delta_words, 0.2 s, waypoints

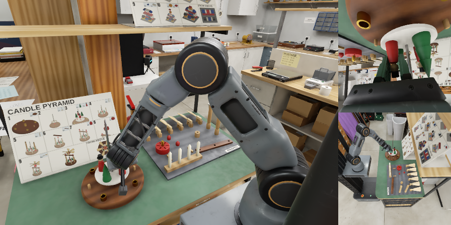R -171 508 554, -25 75 62, -92 2 -40, 22. Base. Camera 622, 1 47 88, 100 -2 0

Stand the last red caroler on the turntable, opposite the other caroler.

R near 1 open 9 B500500500
